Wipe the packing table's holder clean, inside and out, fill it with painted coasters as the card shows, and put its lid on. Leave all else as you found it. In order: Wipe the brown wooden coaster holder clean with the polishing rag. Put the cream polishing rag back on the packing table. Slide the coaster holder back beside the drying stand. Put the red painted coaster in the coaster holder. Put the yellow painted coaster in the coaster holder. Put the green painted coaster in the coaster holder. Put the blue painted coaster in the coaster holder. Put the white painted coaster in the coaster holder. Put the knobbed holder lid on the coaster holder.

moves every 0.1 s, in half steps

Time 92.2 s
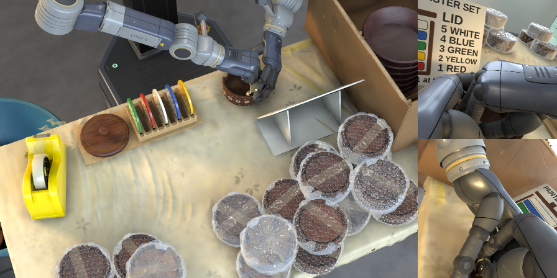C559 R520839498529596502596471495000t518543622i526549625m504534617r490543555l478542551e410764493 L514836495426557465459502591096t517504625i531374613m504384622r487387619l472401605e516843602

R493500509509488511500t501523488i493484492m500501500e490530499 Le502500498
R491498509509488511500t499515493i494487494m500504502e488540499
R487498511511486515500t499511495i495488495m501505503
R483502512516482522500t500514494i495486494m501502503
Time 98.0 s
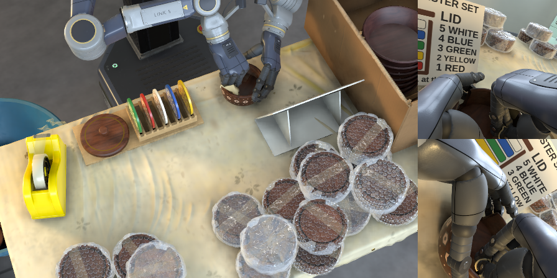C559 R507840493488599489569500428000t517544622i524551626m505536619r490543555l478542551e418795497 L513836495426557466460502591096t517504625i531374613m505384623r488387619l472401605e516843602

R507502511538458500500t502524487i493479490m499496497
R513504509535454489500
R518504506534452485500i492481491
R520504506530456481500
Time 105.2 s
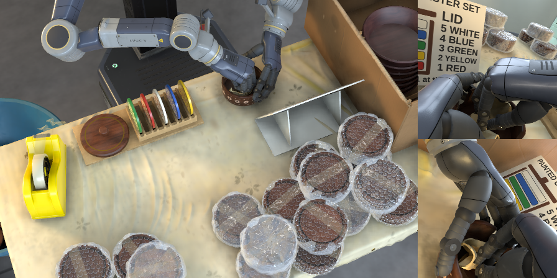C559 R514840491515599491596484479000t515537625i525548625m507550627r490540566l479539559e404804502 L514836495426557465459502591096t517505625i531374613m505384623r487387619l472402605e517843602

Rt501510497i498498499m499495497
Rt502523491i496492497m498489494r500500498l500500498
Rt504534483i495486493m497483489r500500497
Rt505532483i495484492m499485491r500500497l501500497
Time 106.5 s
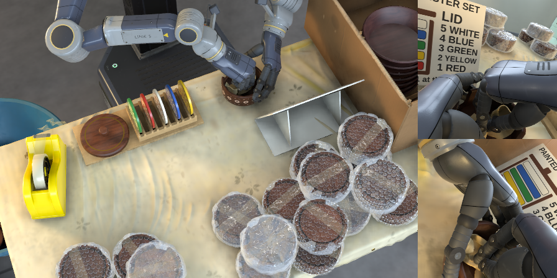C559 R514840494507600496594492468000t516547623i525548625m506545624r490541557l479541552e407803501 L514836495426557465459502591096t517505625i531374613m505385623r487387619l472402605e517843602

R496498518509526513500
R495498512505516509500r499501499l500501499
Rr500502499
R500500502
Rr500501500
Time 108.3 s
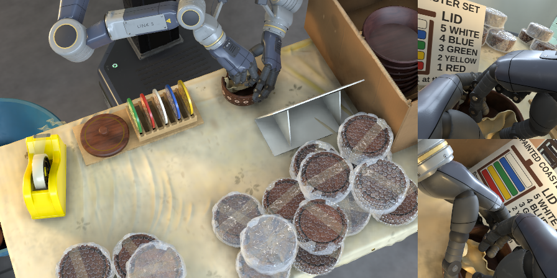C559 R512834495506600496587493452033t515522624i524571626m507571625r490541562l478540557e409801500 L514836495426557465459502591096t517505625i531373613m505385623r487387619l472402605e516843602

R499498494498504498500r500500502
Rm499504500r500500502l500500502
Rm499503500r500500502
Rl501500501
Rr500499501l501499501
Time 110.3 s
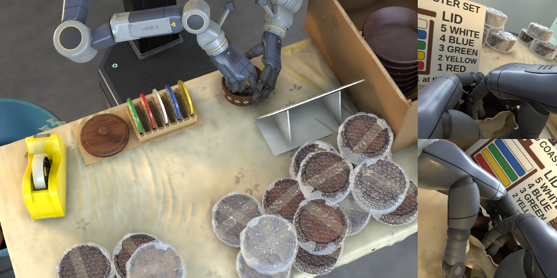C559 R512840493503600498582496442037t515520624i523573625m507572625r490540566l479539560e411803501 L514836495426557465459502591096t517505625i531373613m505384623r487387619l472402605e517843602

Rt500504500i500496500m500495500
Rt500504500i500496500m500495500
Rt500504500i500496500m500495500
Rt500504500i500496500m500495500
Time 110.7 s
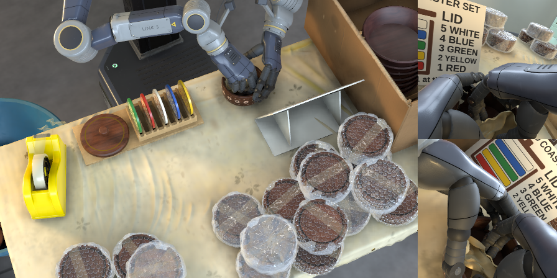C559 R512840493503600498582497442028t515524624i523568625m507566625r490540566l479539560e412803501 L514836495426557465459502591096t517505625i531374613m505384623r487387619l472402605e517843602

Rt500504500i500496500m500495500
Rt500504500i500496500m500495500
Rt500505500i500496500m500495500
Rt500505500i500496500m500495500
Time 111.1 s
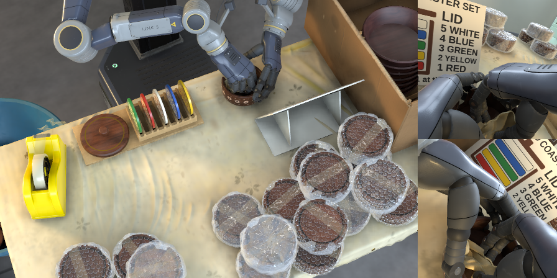C559 R512840493503600498582497442018t515529624i523563625m507560625r490540566l479539560e412803501 L514836495426557465459502591096t517505625i531374613m505384623r487387619l472402605e517843602

Rt500505500i500496500m500495500
Rt500505500i500496500m500495500
Rt500505500i500495500m500495500
Rt500505500i500495500m500495500
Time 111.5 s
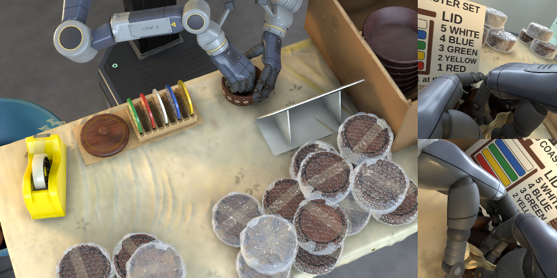C559 R512840493503600498582496442007t515534625i524558625m507554626r490540566l479539560e412803501 L514836495426557465459502591096t517505625i531374613m505384623r487387619l472402605e516843602

Rt500506500i500495500m499494500
Rt500506500i500495500m499494500
Rt500507499i500494499m500495499
Rt500503499i500493500
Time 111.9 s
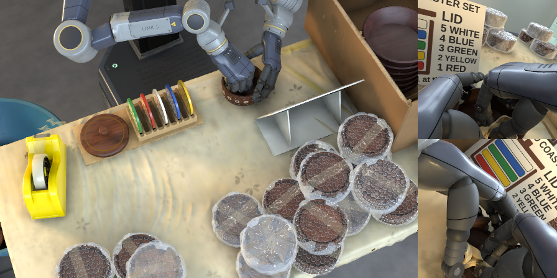C559 R512840493503600498582496442003t515535626i524554626m507551627r490540566l479539560e412803501 L514836495426557465459502591096t517505625i531374613m505385623r487387619l472402605e516843602

Ri500493499m500497499
hold
Rt500513496i498496498m499494497
Rt502526491i496491496m498488493r500500498l500500498
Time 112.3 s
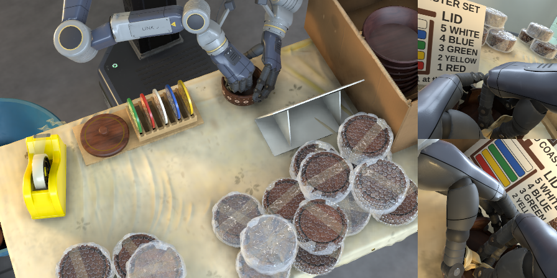C559 R512840493503600498582496442002t515534625i524551626m507550627r490540566l479539560e412803501 L514836495426557465459502591096t517505625i531374613m505385623r487387619l472402605e516843602

Rt504537484i495486493m497483490r500500497l501500497
Rt505540481i495483492m497481488r500500497
Rr500500497l501501497
Rr500500497
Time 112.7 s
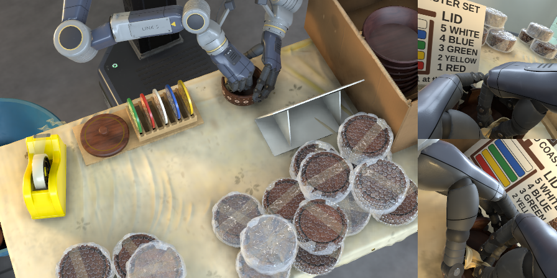C559 R512840493503600498582496442001t515535625i524552626m507550627r490540562l479539556e412803501 L514836495426557465459502591096t517505625i531374613m505385623r487387619l472402605e516843602

Rr500500497l500500498
Rr500500497l500500498
Rl500500498
Rr500501498l500501498
R498504502498498500500r500501498l500501498
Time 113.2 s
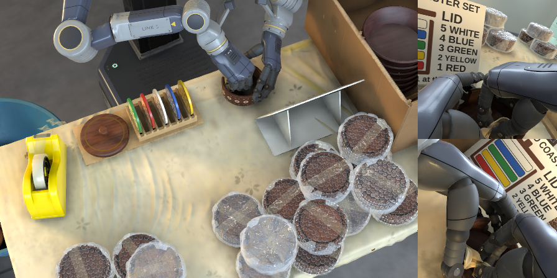C559 R512840493503600498582496442001t515535625i524552626m507550627r490540558l479540553e412803501 L514836495426557465459502591096t517505625i531374613m505385623r487387619l472402605e516843602

R492506503495488493500
R484506504489480489500r500501499l500501499
R487506491482498494500l500501499
R496508476476514500500t504538481r499501499
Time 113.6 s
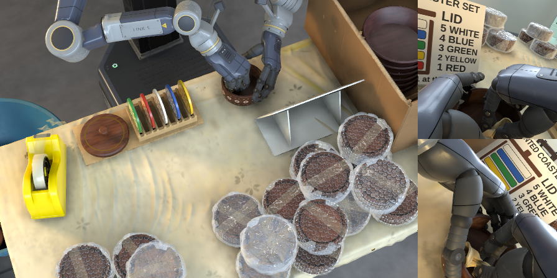C559 R511840492509599490585487448000t516536625i524552626m507550627r490542557l478541551e406806502 L514836495426557465459502591096t517505625i531374613m505384623r487387619l472402605e516843602

R508508475465496493500r499501499e493508505
R518508482451470483500e466516515
R525510492442466477500r500501500e463544535
R526510502448474477500
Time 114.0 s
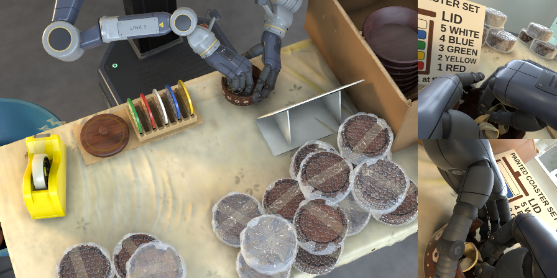C559 R514839487522589460587463467000t516536625i524552626m507551627r490542556l478542551e402810506 L514836495426557465459502591096t517505625i531374613m505384623r487387619l472402605e516843602

R508510505486492495500
R488508497527512513500
R478508498548526521500
R475508508550532521500e532470475
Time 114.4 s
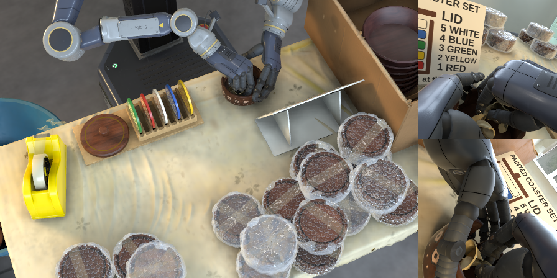C559 R513839487517593467586470460000t516537625i524553626m507551627r490543556l478542551e404808504 L514836495426557465459502591096t517505625i531374613m505385623r487387619l472402605e517843602

R478510520545524516500e526480484
R485510529537508511500
R495510536528478501500
R505508537521456490500
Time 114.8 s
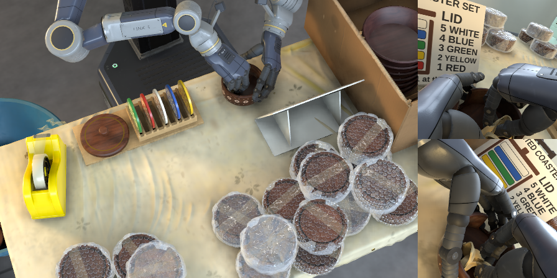C559 R510840493510599493587488451000t515536625i524552626m507551627r490543556l478542551e405805502 L514836495426557465459502591096t517505625i531374613m505385623r487387619l472402605e517843602

R508508527520454484500
R510508517524462480500
R511508511528466479500
R513508509524472480500
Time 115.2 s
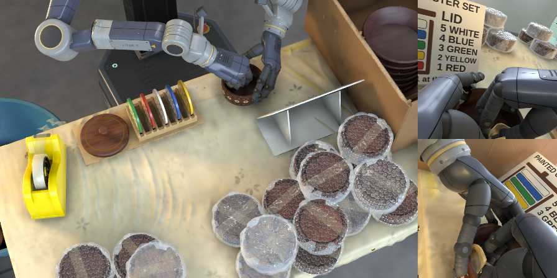C559 R513840497523596514595481476000t516537625i524552626m507551627r490543556l478542551e399806504 L514836495426557465459502591096t517505625i531374613m505385623r487387619l472402605e517843602

R521508508511492485500e505516509
R528508507499512490500e508506503
R520506506496514496500
hold
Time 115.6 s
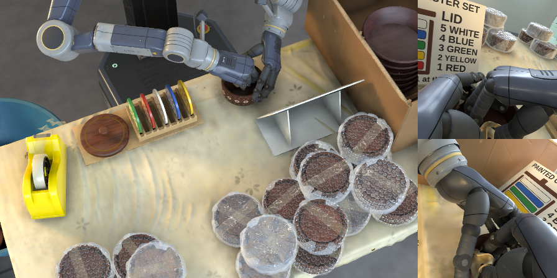C559 R517840498530594516593474474000t516537625i524552626m507551627r490543556l478542551e400807504 L514836495426557465459502591096t517505625i531374613m505385623r487387619l472402605e517843602

R504508504
hold
R502506504498500498500
R500504502497500490500
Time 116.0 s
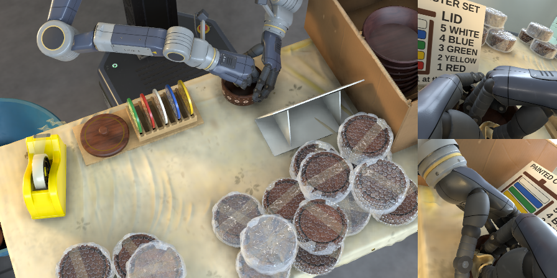C559 R518840498532594515593472474000t516537625i524552626m507551627r490543556l478542551e400807505 L514836495426557466459502591096t517505625i531374613m505385623r487387619l472402605e517843602

R500502502497498484500
R500498504501494490500
R503496510504488498500
R503496510
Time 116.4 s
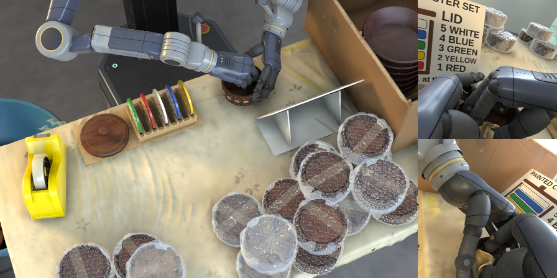C559 R518839499536592518592468479000t516537625i524552626m507551627r490543556l478542551e399810507 L514836495426557466459502591096t517505625i531374613m505385623r487387619l472402606e517843602

R501496506
R500498504500498500500
hold
R502498504
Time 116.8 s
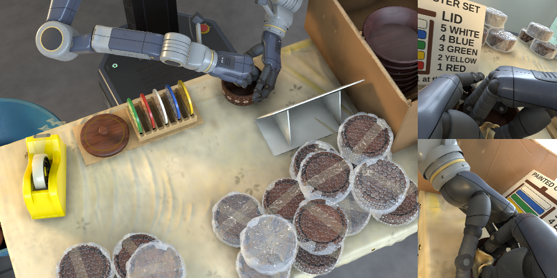C559 R518839499536592518592468479000t516537625i524552626m507551627r490543556l478542551e399810506 L514836495426557466459502591096t517505625i531374613m505385623r487387619l472402606e517843602

R499498506502496500500
R493502507509474507500e524506498
R487502511519450514500e547498488
R481498512518452520500
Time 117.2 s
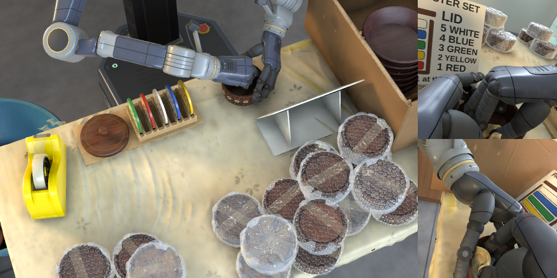C559 R515839500524591533597475499000t516536625i524552626m507551627r490543556l478542551e404810505 L514836495426557465459502591096t517505625i531374613m505385623r487387619l472402606e516843602

R475494512510472525500
R475494508501486530500
R477498506497492532500
R489500507499498514500
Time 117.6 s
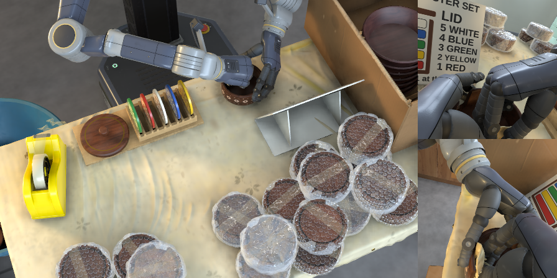C559 R510838500502594535599494508000t516536625i524552626m507550626r490543556l478542551e409801500 L513836495426557465459502591096t518505625i531374613m505385623r487388619l472402606e516843603

R503502508503502488500
R513504509504502474500
R522504506503504470500
R526506502492524475500e472534523
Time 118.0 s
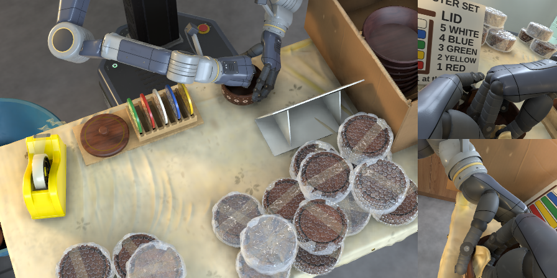C559 R514839500520591536597477504000t516536625i524552626m507550627r490543556l478542551e408808503 L513836495426557466459502591096t517505625i531374613m505385623r487388619l472402606e516843602

R524504500482550482500
R518500500481558484500
R514498497486552483500
R514498495488546483500
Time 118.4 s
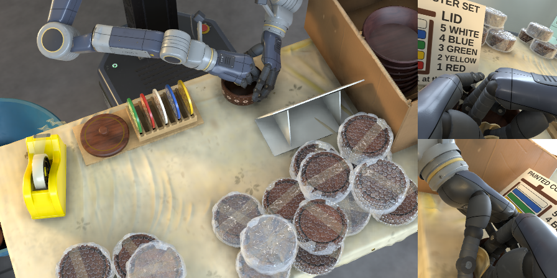C559 R519839499540591513589465471000t516537625i524552626m507551627r490543556l478542551e399812508 L514836495426557466459502591096t517505625i531374613m505385623r487388619l472402606e517843602

R515498491488542483500
R515498485488542481500
R512498479488540479500
R508498477488538479500
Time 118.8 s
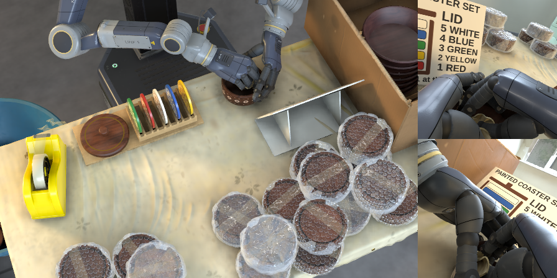C559 R521839494552585492572451451000t515537625i524551626m507551627r490543556l478542551e401828523 L514836495426557466459502591096t517505625i531374613m505385623r487387619l472402606e517843602

R503498484491528485500
hold
hold
hold
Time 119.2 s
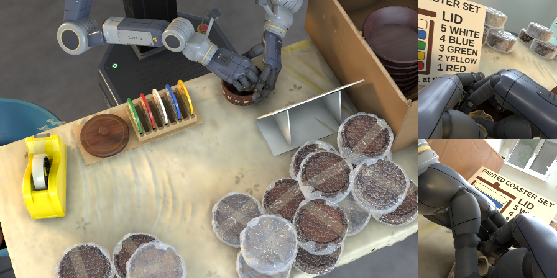C559 R522839492555582485566447446000t515537625i524551626m507551627r490543556l478542551e404835532 L514836495426557466459502591096t517505625i531373613m505385623r487387619l472402606e517843602

R501496510521502508500
R500496520543504516500
R498496522550504521500t504534484i496485493m497481489
R494496520552504521500t504536483i495484492m497480488e521460442
